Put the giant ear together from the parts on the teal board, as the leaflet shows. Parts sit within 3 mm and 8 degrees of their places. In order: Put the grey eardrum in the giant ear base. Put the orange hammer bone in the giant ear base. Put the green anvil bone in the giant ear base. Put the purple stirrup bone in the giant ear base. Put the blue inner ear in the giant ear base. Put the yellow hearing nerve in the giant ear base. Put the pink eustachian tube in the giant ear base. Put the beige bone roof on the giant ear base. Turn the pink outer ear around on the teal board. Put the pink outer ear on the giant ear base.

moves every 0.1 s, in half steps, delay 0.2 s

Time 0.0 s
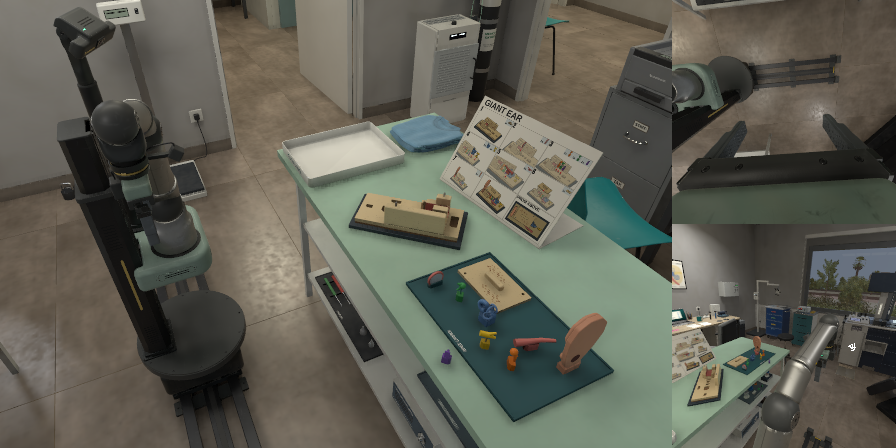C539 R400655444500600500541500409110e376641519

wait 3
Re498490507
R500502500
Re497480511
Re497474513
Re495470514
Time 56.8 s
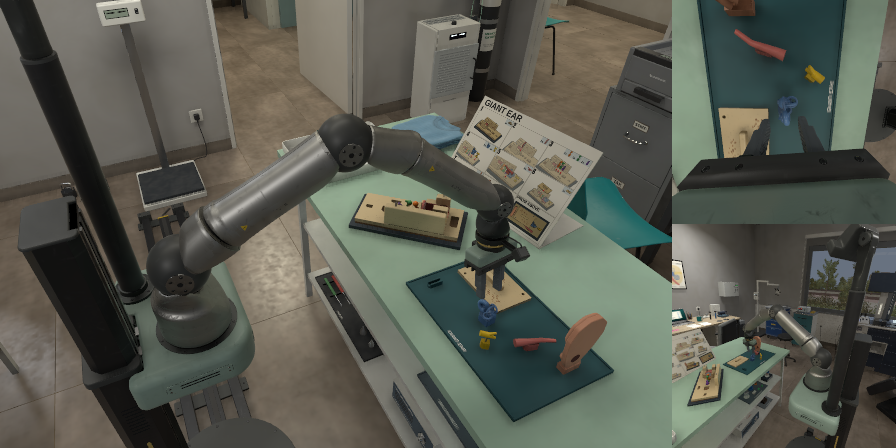C539 R582707442509598485413500451040e500604435

R500526500
R498546499
R498560499500498500500
R500558500
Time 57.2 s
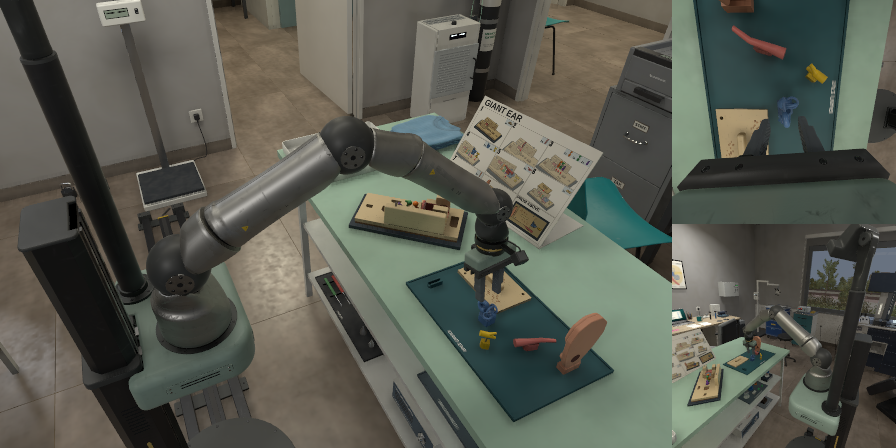C539 R582711442509598485413500451040e501605435

R500546500
R500530500
R500520500
R500508500
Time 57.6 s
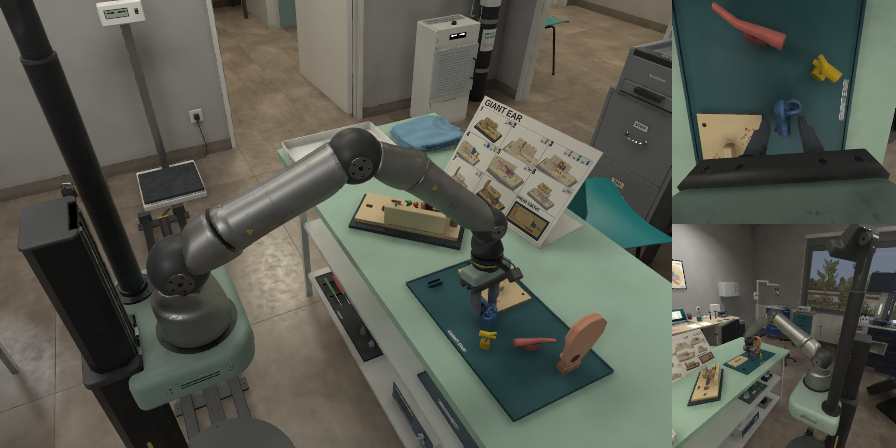C539 R582723442509598485413500450040e504612436

hold
hold
R500500500500500500460
hold
hold
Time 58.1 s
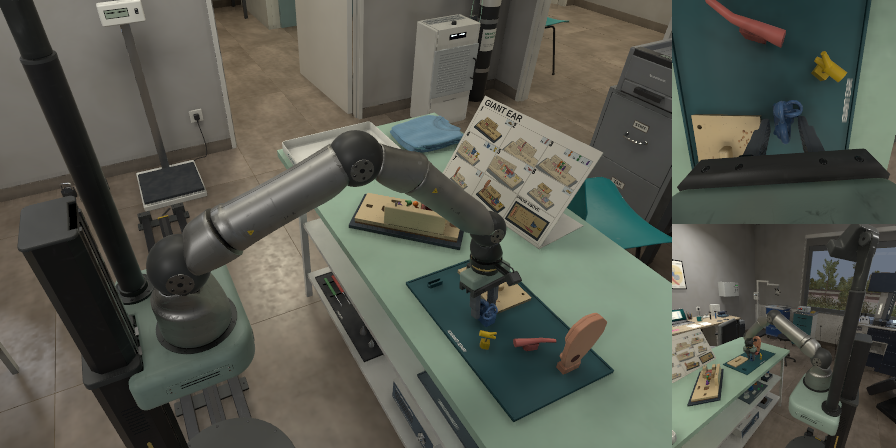C539 R582724442509598485413500450040e505613437

hold
hold
hold
R500488500
R499470502
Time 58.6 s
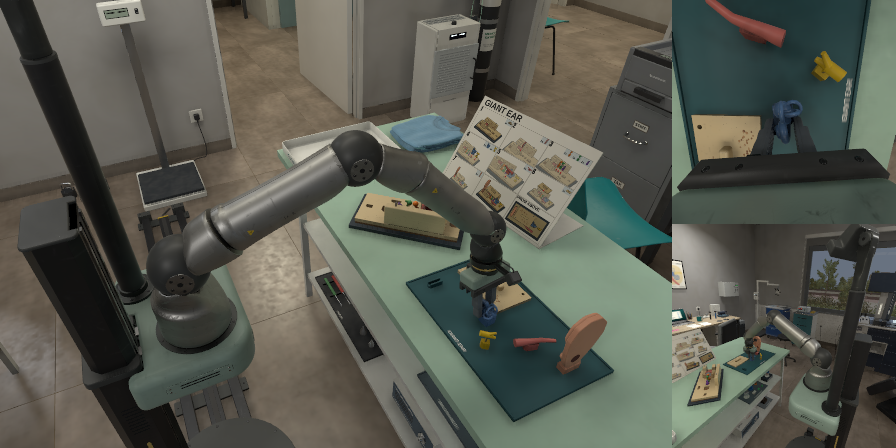C539 R582724442509598485413500450027e505613437

R490444517500496500500e483464496
R481426538500492500500
R466422562500488502500
R455428584500484502500
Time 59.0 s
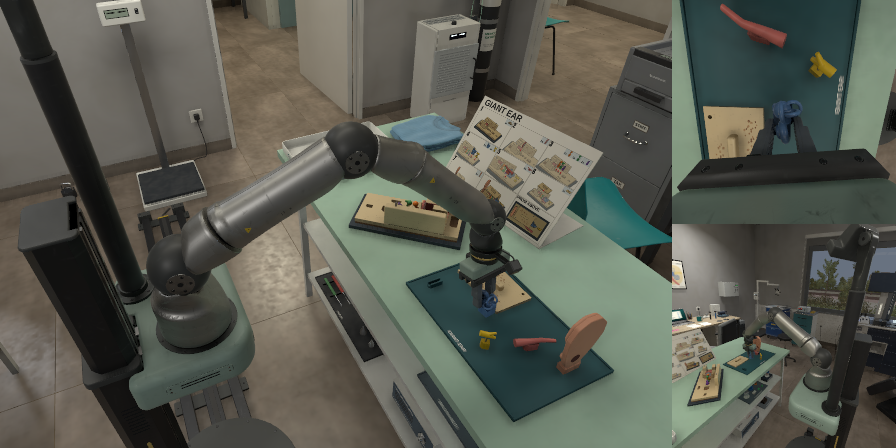C539 R581715444510598485415501448027e503608436

R450436595498480500500
R448444602498480500500
R444454605500480500500
R444458605500478500500
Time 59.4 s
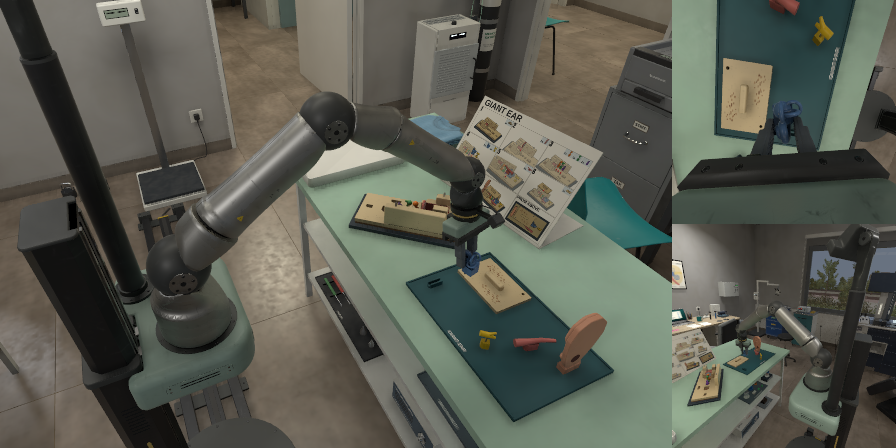C539 R569699467511598486423500436027e491595444

R442464606500478500500
R443470609500478502500e471490530
R441474610500478502500e475498531
R443480609500476500500e474502537
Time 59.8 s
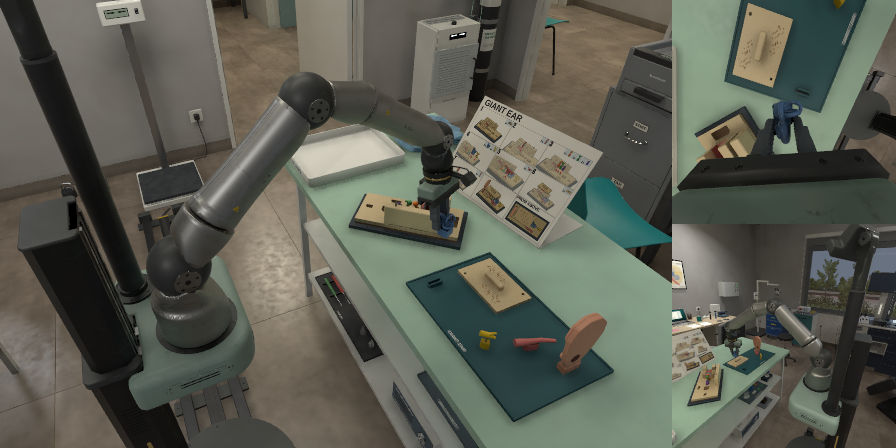C539 R558691488513598488434500425027e484592450

R440486614500476500500e476508543
R440494614500478500500e481516546
R442506612500478500500
R443520608500478500500
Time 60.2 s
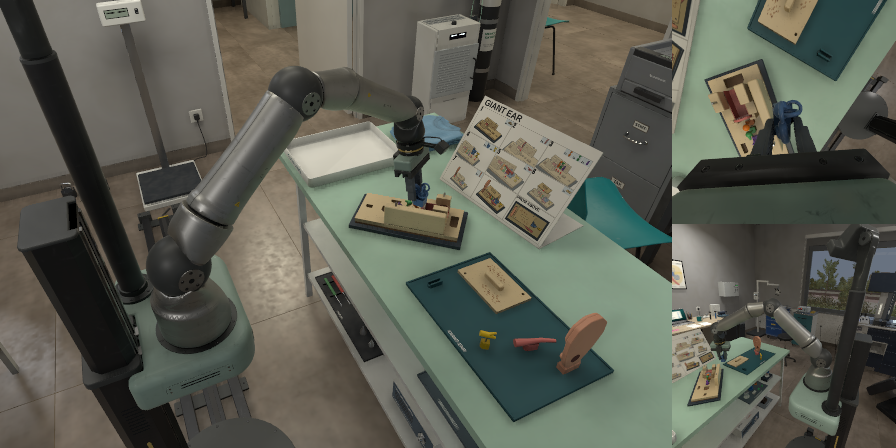C539 R544687516515598491450500413027e478593462

R447542600500478500500
R454562588502482500500
R468580560502488500500
R483586531
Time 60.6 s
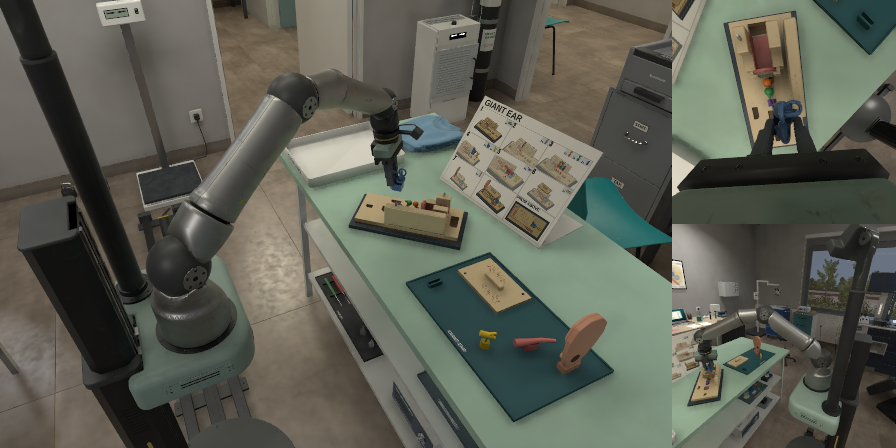C539 R533696539516598493465499407027e475603474

R495576512502498500500
R499560502
R500540498
R501524498
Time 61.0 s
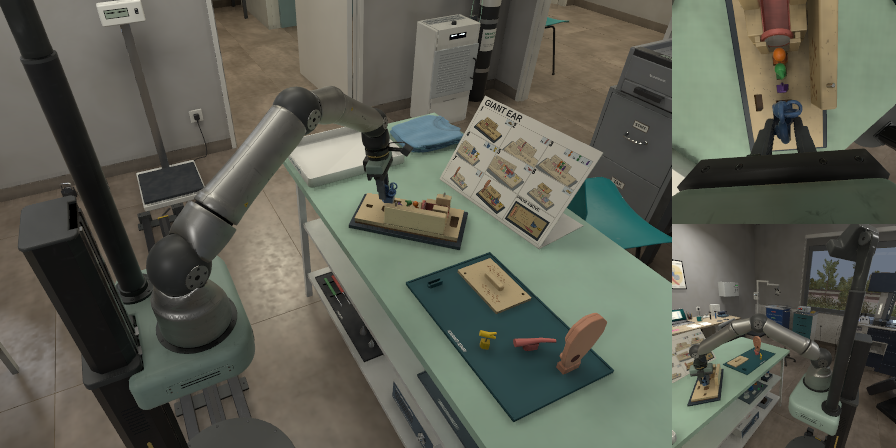C539 R530711543516598494467500406027e476610479

R502510500
hold
R500500500
hold
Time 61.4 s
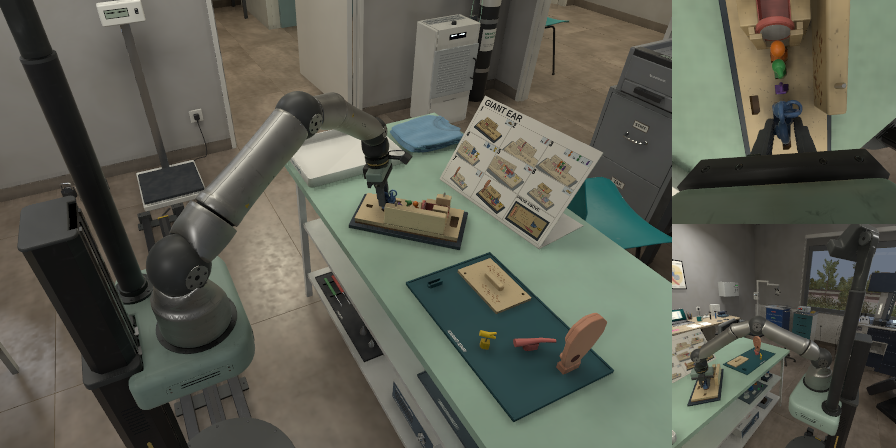C539 R531716543517598495467500406027e477613481

hold
R500504500498500500500
R500508500
R498508500
R500506500
R500508500
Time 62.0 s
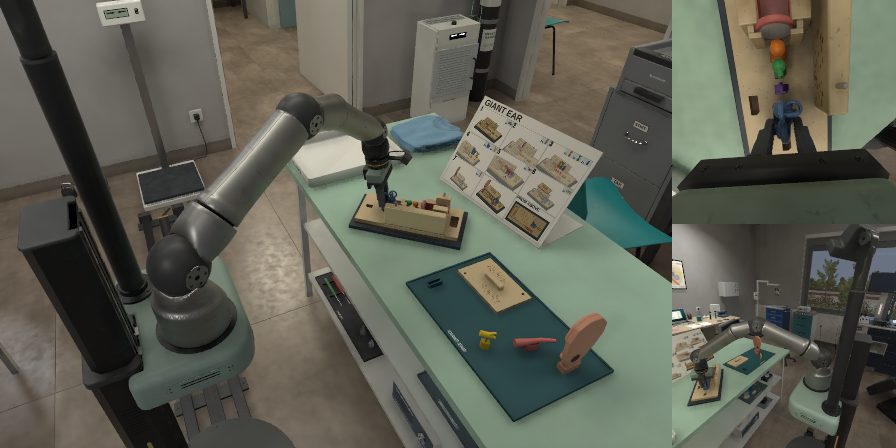C539 R531717543516598494467499406027e477615481

R500510500
R500508500
R500508500
R500510500
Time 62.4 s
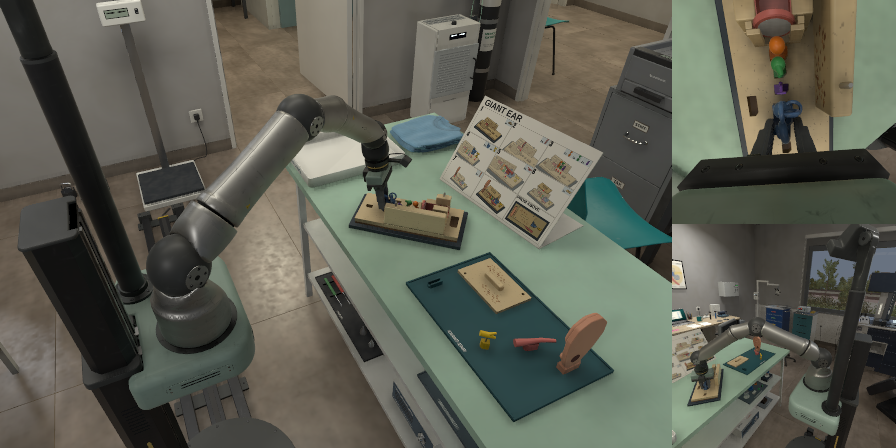C539 R530719543516598494467499406027e477615481

R500508500
R500504500
hold
hold
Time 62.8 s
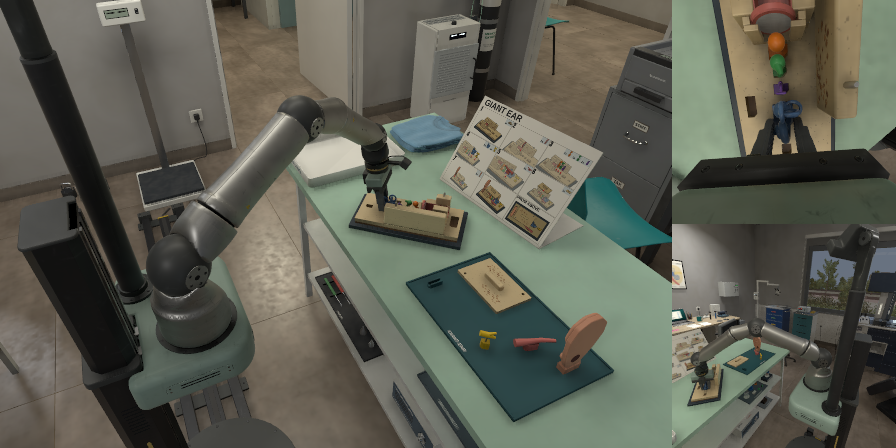C539 R530720543517598494467499406027e478616482

R500504500500500500510
hold
hold
hold
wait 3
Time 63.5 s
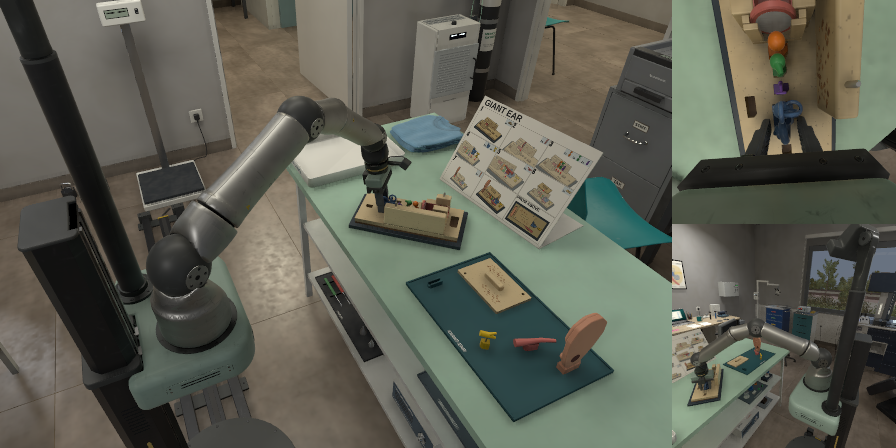C539 R530721543516598493467499406037e478617482

hold
R500486500
R500468500
R500442498
R501422498500500500503
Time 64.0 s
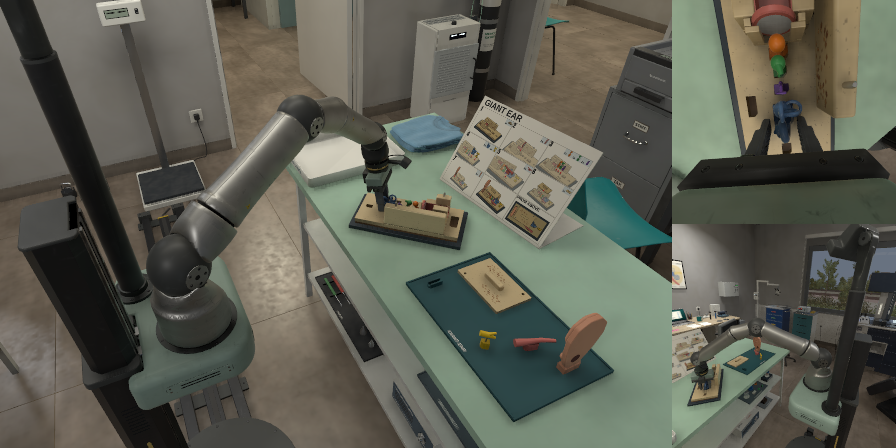C539 R530718543516598494467499406037e477615481

R505418486
R512428468499498502500e503454462
R526440433e512446443
R541454403501498504500e517442430
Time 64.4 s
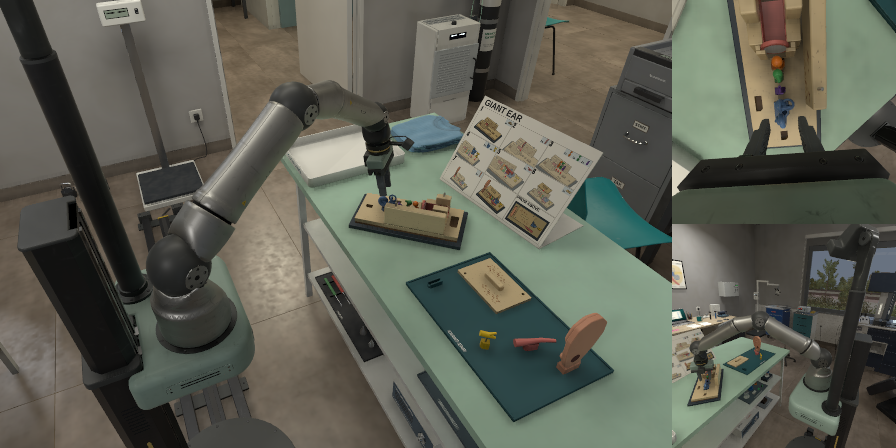C539 R532701539516598494468499405040e476605475

R546470389501496506500
R547482387501496506500
R547490385501498506500
R548494382501498504500
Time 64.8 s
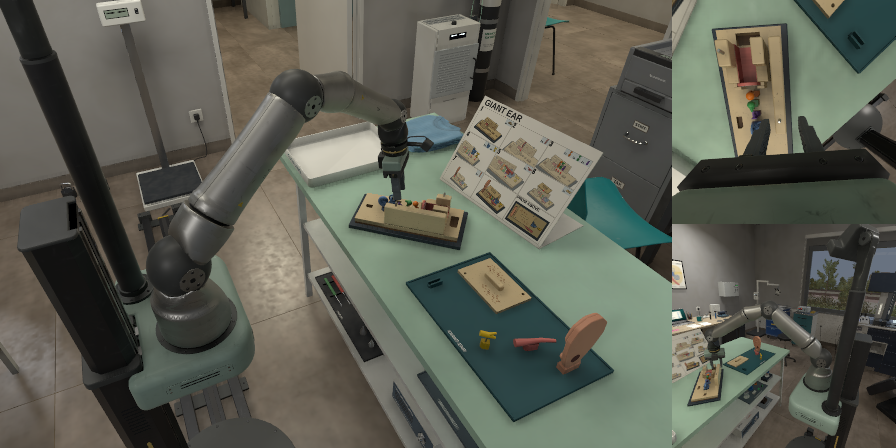C539 R540694519514599495470499405040e478595463

R549500384501496504500
R547504385501496506500
R548506382501498506500
R548510382501498506500
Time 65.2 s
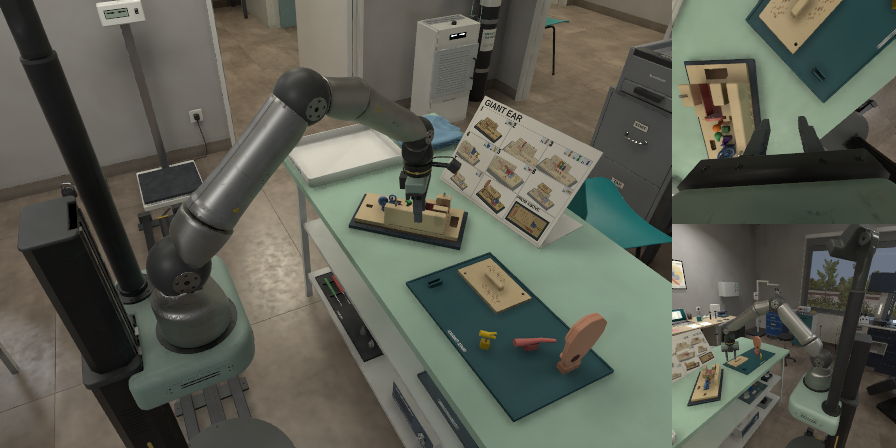C539 R551693489510599497473500404040e483588445

R549512384501496504500e529504435
R547516385501496504500
R547518385501496504500
R547520385501498504500
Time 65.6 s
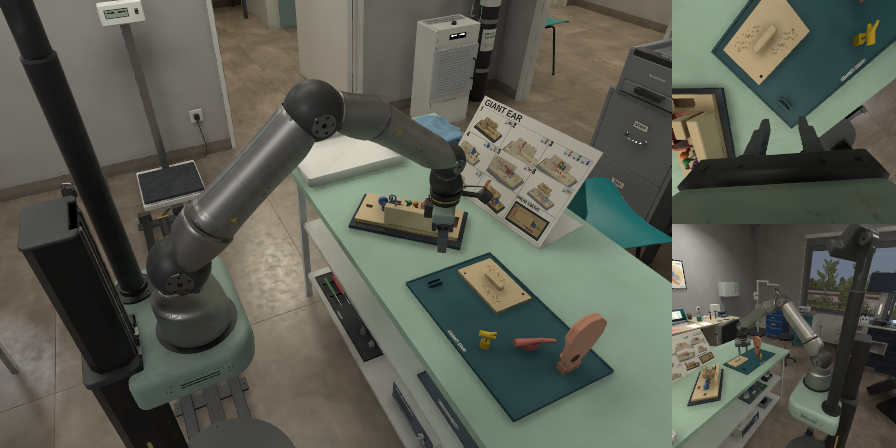C539 R562696463506600498475500403040e489589430

R547524387501498506500
R546528389501496506500
R541532401
R536532414499498502500
